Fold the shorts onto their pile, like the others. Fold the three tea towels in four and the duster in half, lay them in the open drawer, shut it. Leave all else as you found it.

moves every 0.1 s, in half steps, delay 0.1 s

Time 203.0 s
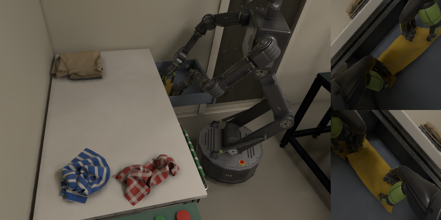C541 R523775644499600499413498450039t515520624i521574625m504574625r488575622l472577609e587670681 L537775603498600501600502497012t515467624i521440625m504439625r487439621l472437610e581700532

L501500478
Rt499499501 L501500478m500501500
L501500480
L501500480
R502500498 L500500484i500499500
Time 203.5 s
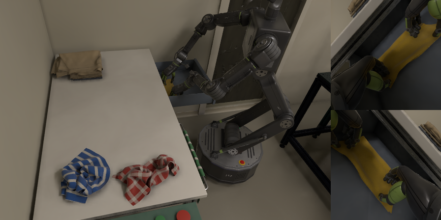C541 R523775644499600499413498450039t515520625i521574625m504574625r488575622l472577609e587670680 L537775598498600501600502497012t515467624i521440625m504440625r487439621l472437610e581700527

hold
Rt499498500 Lm500499501
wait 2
R504480501 L502482498t500502500i500497500m500496501r500497500l500498500
R504458501 L504458499t500506500i500493500m500491501r500494500l500494500
R506432501t500500499 L504432503t500507500m500492500r500493500l500494500
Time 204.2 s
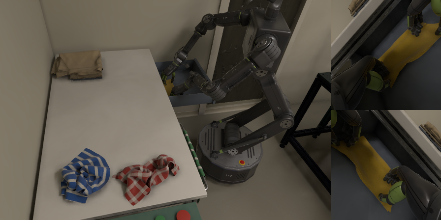C541 R523774644499600499413498450040t515519625i521574625m504574625r488575622l472577609e587669682 L537774596498600500600502497013t515467624i521439625m504439626r487439621l472436610e581700525

R510416501500502502500t500498499i500502500m500502500r500502500l500502500 L506416503500502502500m500495499e478472483
R510410501499506504500 L508408501499502504500t500506500i500495500m500495499r500494500l500494500e477468480
R510410501497510504500t500496500i500504500m500504500r500504500l500504500 L510408501501504504500t500505500r500495500e478472483
R512410504497512506500 L510410501501504506500t500507500i500493500m500494500r500493500l500493500e480474485
R511408506497514506500t500496500i500504500m500505500r500505500l500504500 L510410501499504506500
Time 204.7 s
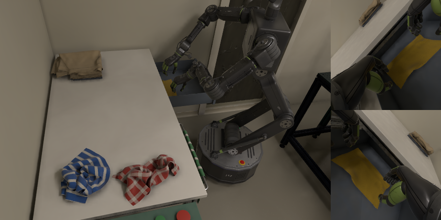C541 R524752645496600499411496454045t515516624i521577625m504576625r488577622l472579610e593658695 L538752597495600501600505496031t515476624i521430625m504429625r487429621l472427610e577693519

R511410506497514506500i500503500 L512408502499504506500t500507500i500493500m500493500r500493500l500493500
R511410508497514506500t500496500i500504500m500504500r500505500l500504500e530462533 L512408502499504506500m500495500r500496500
R513412510497512506500i500503500m500503500r500503500e524458526 L514410502499504506500t500508500i500493500m500493500r500493500l501493500
R513414510497512506500t501497500i500503500m500503500r500503500l500503500 L514414502501504506500t500505500i500496500m500496500r500496500
R513430508499510504500i500502500 L512430500501504504500t500506500i500494500m500495500r500494500l500495500
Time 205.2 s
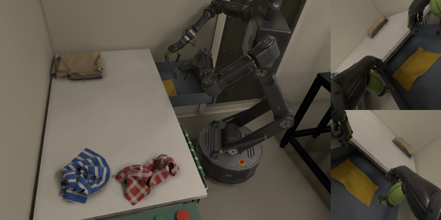C541 R527727647489599497407489466055t514511624i521582625m504582625r487583622l472585610e603649706 L541727598489599501599511492048t515485624i521421625m504421625r487421621l472418610e572686517

R509450505500508502500 L508450499499504504500
R504474501 L504472499m500497500e489486504
R502492498 Le493492503
hold
hold
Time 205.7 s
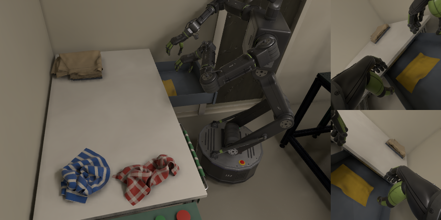C541 R528716649487599497405486472059t515510624i521584625m504584625r487585622l472587610e607645709 L543716598486599501598514489060t514490624i521416625m504416625r487415621l472413610e569682518

hold
hold
B500502501
B499509505
B498518512
B497528518
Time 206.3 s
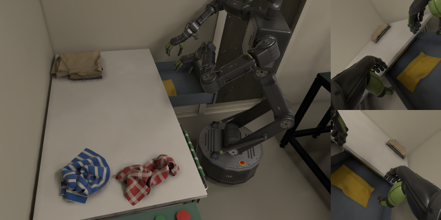C541 R528716646487599496405486471059t515510624i521584625m504584625r487585622l472587610e606645708 L542716595486599501599514490060t515491624i521415625m504416625r487415621l472413610e569682516

L501498490 B496537523
B495545528
B494551532
B493556535
B492561538
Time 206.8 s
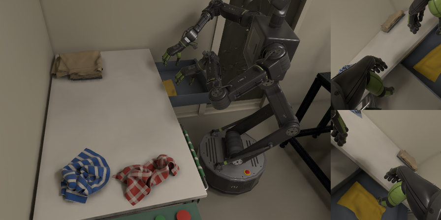C541 R522716608487599495409487461059t515510624i521584625m504584625r487585622l472587610e594645681 L542716559486599500599514501060t515491624i521415625m504416625r487415621l472413610e576682486

B491564540
B491565541
B491565541
B491564541
B492561538
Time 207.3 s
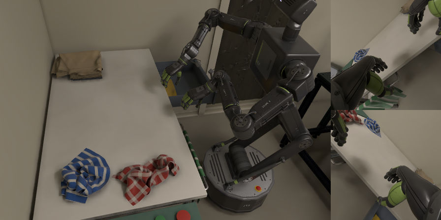C541 R522716551488599493416487448059t515510624i521584625m504584625r487585622l472587610e582645636 L549716506486599498598514516060t515491624i521415625m504416625r487415621l472413610e593682441

B493557536
B494551532
B495544528
B496536523
B496528518
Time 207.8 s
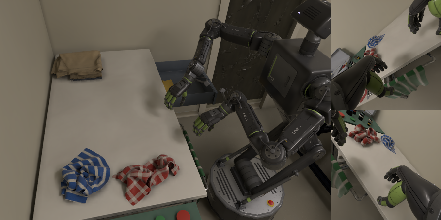C541 R527716506489599492423487438059t515510624i521584625m504584625r487585622l472587610e576645596 L560716465487599496595514528060t515491624i521415625m504416625r487415621l472413610e613682404

B497520512
B499510506
hold
hold
hold
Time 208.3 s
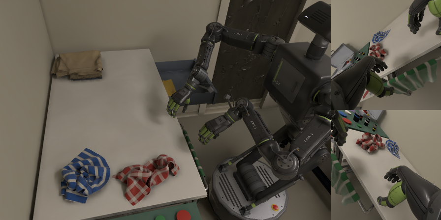C541 R530716496489599492425487435059t515510624i521584625m504584625r487585622l472587610e576645584 L564716456487599496594514531060t515491624i521415625m504416625r487415621l472413610e621682393

hold
hold
hold
Re505522507
Re509544509
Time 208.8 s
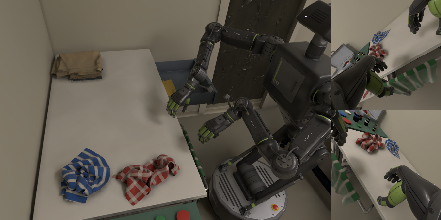C541 R530716496489599492425486435059t515510624i521584625m504584625r487585622l472587610e576645584 L564716455487599496594514531060t515491624i521415625m504416625r487415621l472413610e621682393

Re511548510
R502498498e513550510
Re513552506
Re512548502
Re512546500
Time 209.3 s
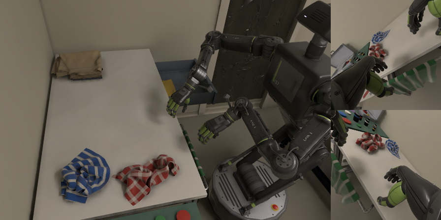C541 R530716496490599492425487435059t515510624i521584625m504584625r487585622l472587610e579658586 L564716455487599495594514531060t515491624i521415625m504416625r487415621l472413610e621682393

R502496498e514548498
Re515548496
Re515552492
Re518554490
Re518552487
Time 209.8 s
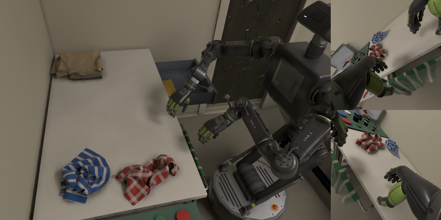C541 R530716496490599492425487435059t515510624i521584625m504584625r487585622l472587610e584674585 L564716455487599495594514531060t515491624i521415625m504416625r487415621l472413610e621682393

R500496498e519552483
Re519554479
Re519548479
hold
hold
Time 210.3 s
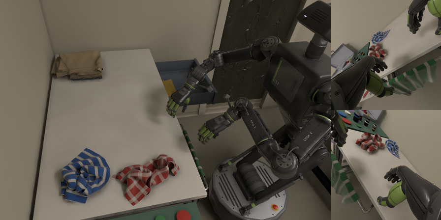C541 R530716496490599492425487435059t515510624i521584625m504584625r487585622l472587610e589685581 L564716456487599495594514531060t515491624i521415625m504416625r487415621l472413610e621682393

hold
R523498507494504501500 L518502490504500503500i500501500
R546500517488510500500m500499500r500499500 L537506481509500507500t500499500m500501500r500501500
R571504525482514499500 L555512472514502512500
R586508531478518499500t500501500i500499500l500499500 L566520465520502515500m500501500l500501500
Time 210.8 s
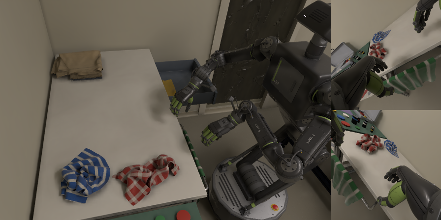C541 R536717498489598486422483440059t515510624i521584625m504584625r487585622l472587610e593686585 L568717453483599500594516531059t515490624i521416625m504416625r487415621l472413610e625683390

R586514531476520498500 L566526461522502515500i500501500m500501500
R579518528474520498500t500502500r500499500 L560530460520502515500t501499500r500501500
R564522521476518498500t500501500i500499500m500499500 L550534461520500515500t501494500i500503500m500501500e597488446
R550526517476518498500t500502500r500499500l500499500 L538536461522500515500t500499500i500501500l500501499
R536528513474518496500t499500500 L526538459522500513500
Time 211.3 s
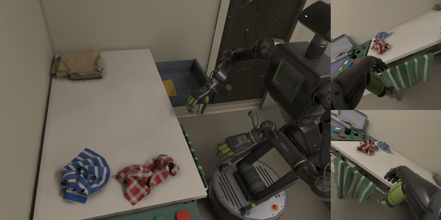C541 R556721505485593466413472460057t515511624i521583625m504583625r487583622l472585610e614689600 L584725443469593519591523534054t515487624i521418625m504417625r487417621l472415610e651684374

R527534510472514496500 L520544459522498513500
R519544507472512496500 L514548458522496515500t500501500
R515552506473512494500i500499500m500499500r500499500 L512554459522496515500m500501500r500501500
R513562506473512494500 L512560461522496513500
R514574504473512494500 L510566461524496514500
